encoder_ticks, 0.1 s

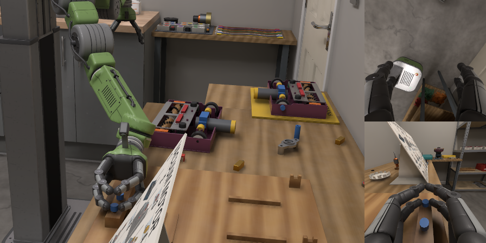R joints 52 16 25 25 60 44 18, 362 -800 62, 3 -99 -14, -100 -3 0, 0, tips 18 -8 147, 18 7 147, -18 15 146, -18 -15 146. L joints 88 -37 73 72 127 139 -119, 90 528 86, 0 1 -100, 92 39 0, 126, tips 18 74 147, 18 -74 147, -18 -74 147, -18 74 147. Torso joints 735. Base. Camera 558 -1608 524, -9 93 -35, 99 11 4
2645,2226,2335,2334,2728,2544,2251,0,18,-8,147,18,7,147,-18,15,146,-18,-15,146,3053,1632,2883,2867,3488,3632,699,126,18,74,147,18,-74,147,-18,-74,147,-18,74,147,735,0,0,2048

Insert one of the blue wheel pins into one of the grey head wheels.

2644,2205,2367,2339,2748,2540,2229,0,18,-1,143,18,-3,141,-18,4,142,-18,-3,142,3054,1633,2882,2866,3489,3631,699,126,18,74,147,18,-74,147,-18,-74,147,-18,74,147,735,0,0,2048
